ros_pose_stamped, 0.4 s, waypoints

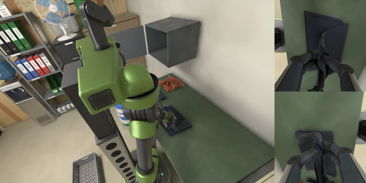R 312 -75 122, 28 0 -96, -96 0 -28, 0, tips 0 -7 142, 12 10 146, -12 10 146. L 308 65 121, 28 -1 -96, 96 0 28, 0, tips 0 9 143, 12 -7 145, -12 -7 145. Base. Camera -7 -545 935, 19 75 -63, 91 -38 -18
right_pose: {position: {x: 0.3121, y: -0.0746, z: 0.1224}, orientation: {x: -0.699, y: 0.700, z: -0.100, w: 0.103}}
right_gripper: {position: 0.0001}
right_thumb: {thumb_x: 0.0000, thumb_y: -0.0071, thumb_z: 0.1421}
right_index: {index_x: 0.0115, index_y: 0.0100, index_z: 0.1455}
right_middle: {middle_x: -0.0115, middle_y: 0.0103, middle_z: 0.1459}
left_pose: {position: {x: 0.3079, y: 0.0652, z: 0.1209}, orientation: {x: 0.701, y: 0.698, z: 0.099, w: 0.103}}
left_gripper: {position: 0.0000}
left_thumb: {thumb_x: 0.0000, thumb_y: 0.0090, thumb_z: 0.1430}
left_index: {index_x: 0.0115, index_y: -0.0069, index_z: 0.1453}
left_middle: {middle_x: -0.0115, middle_y: -0.0067, middle_z: 0.1446}
base: {forward: 0.0000, left: 0.0000, turn_left: 0.000}

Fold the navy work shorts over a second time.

right_pose: {position: {x: 0.2909, y: -0.0779, z: 0.0903}, orientation: {x: -0.703, y: 0.693, z: -0.115, w: 0.117}}
right_gripper: {position: 0.0000}
right_thumb: {thumb_x: 0.0000, thumb_y: 0.0119, thumb_z: 0.1313}
right_index: {index_x: 0.0115, index_y: -0.0076, index_z: 0.1371}
right_middle: {middle_x: -0.0115, middle_y: -0.0087, middle_z: 0.1370}
left_pose: {position: {x: 0.2855, y: 0.0641, z: 0.0907}, orientation: {x: 0.694, y: 0.701, z: 0.112, w: 0.119}}
left_thumb: {thumb_x: 0.0000, thumb_y: -0.0121, thumb_z: 0.1314}
left_index: {index_x: 0.0115, index_y: 0.0110, index_z: 0.1365}
left_middle: {middle_x: -0.0115, middle_y: 0.0080, middle_z: 0.1376}
